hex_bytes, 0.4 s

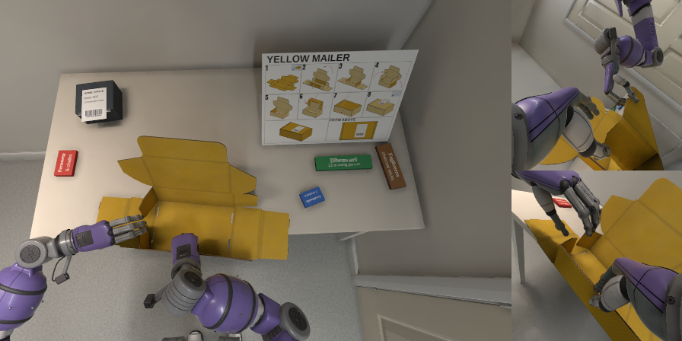R -176 861 49, 1 100 -5, -25 5 97, 0, tips 16 42 124, 19 56 126, 4 51 124, -12 46 120. L -312 820 107, 64 69 35, -72 69 -5, 59, tips 15 -10 125, 21 -84 126, 4 -84 126, -13 -85 121. Base. Camera 1721, 1 95 32, 100 -1 0

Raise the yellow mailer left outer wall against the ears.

800800800800800800FFF8008008008008008008008008008008008007FD74486D5D8A0087D61A800800800800800800800800800800800800800800800
